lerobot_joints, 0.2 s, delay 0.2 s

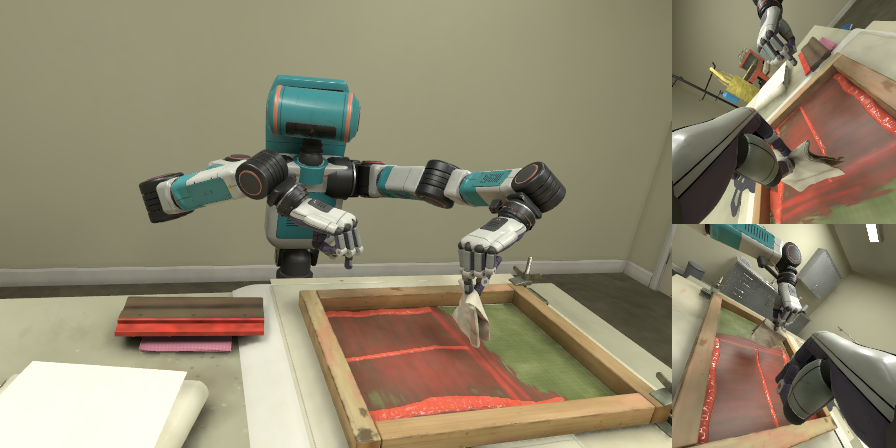R joints 104 36 -68 78 103 -57 -18, 688 -50 137, 18 30 -94, 49 80 35, 0, tips 21 45 80, 18 50 119, 6 37 87, -9 31 78, -20 32 71. L joints 114 14 -66 14 108 -87 -79, 767 164 123, 23 -9 -97, -18 97 -13, 0, tips 13 -39 122, 17 -54 121, 7 -33 70, -8 -29 64, -17 -31 57. Torso joints 211. Camera 1465 -305 504, -90 26 -34, 25 96 10
{"right_j1.pos": 104.5, "right_j2.pos": 35.6, "right_j3.pos": -68.5, "right_j4.pos": 78.0, "right_j5.pos": 103.4, "right_j6.pos": -57.4, "right_j7.pos": -17.6, "right_grip.pos": 0, "right_thumb_x.pos": 21.4, "right_thumb_y.pos": 44.9, "right_thumb_z.pos": 79.8, "right_index_x.pos": 17.7, "right_index_y.pos": 49.5, "right_index_z.pos": 119.2, "right_middle_x.pos": 6.0, "right_middle_y.pos": 36.6, "right_middle_z.pos": 87.2, "right_ring_x.pos": -8.6, "right_ring_y.pos": 31.3, "right_ring_z.pos": 78.4, "right_little_x.pos": -19.8, "right_little_y.pos": 32.4, "right_little_z.pos": 71.1, "left_j1.pos": 113.7, "left_j2.pos": 14.1, "left_j3.pos": -65.7, "left_j4.pos": 14.1, "left_j5.pos": 107.9, "left_j6.pos": -86.5, "left_j7.pos": -78.6, "left_grip.pos": 0, "left_thumb_x.pos": 13.4, "left_thumb_y.pos": -39.4, "left_thumb_z.pos": 122.0, "left_index_x.pos": 17.1, "left_index_y.pos": -54.4, "left_index_z.pos": 120.6, "left_middle_x.pos": 6.8, "left_middle_y.pos": -32.6, "left_middle_z.pos": 69.8, "left_ring_x.pos": -7.8, "left_ring_y.pos": -28.8, "left_ring_z.pos": 63.7, "left_little_x.pos": -17.3, "left_little_y.pos": -31.3, "left_little_z.pos": 56.5, "t1.pos": 210.6}

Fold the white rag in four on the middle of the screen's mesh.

{"right_j1.pos": 104.4, "right_j2.pos": 35.6, "right_j3.pos": -68.5, "right_j4.pos": 77.9, "right_j5.pos": 103.3, "right_j6.pos": -57.4, "right_j7.pos": -17.6, "right_grip.pos": 0, "right_thumb_x.pos": 21.3, "right_thumb_y.pos": 45.4, "right_thumb_z.pos": 80.1, "right_index_x.pos": 17.3, "right_index_y.pos": 49.4, "right_index_z.pos": 119.1, "right_middle_x.pos": 6.4, "right_middle_y.pos": 36.3, "right_middle_z.pos": 87.4, "right_ring_x.pos": -8.6, "right_ring_y.pos": 31.3, "right_ring_z.pos": 78.3, "right_little_x.pos": -19.7, "right_little_y.pos": 32.4, "right_little_z.pos": 71.1, "left_j1.pos": 114.3, "left_j2.pos": 12.5, "left_j3.pos": -65.9, "left_j4.pos": 10.6, "left_j5.pos": 107.9, "left_j6.pos": -87.0, "left_j7.pos": -80.4, "left_grip.pos": 0, "left_thumb_x.pos": 17.4, "left_thumb_y.pos": -57.4, "left_thumb_z.pos": 114.4, "left_index_x.pos": 20.3, "left_index_y.pos": -37.3, "left_index_z.pos": 113.6, "left_middle_x.pos": 6.8, "left_middle_y.pos": -32.5, "left_middle_z.pos": 69.5, "left_ring_x.pos": -7.7, "left_ring_y.pos": -29.1, "left_ring_z.pos": 62.8, "left_little_x.pos": -16.7, "left_little_y.pos": -31.3, "left_little_z.pos": 57.3, "t1.pos": 210.8}
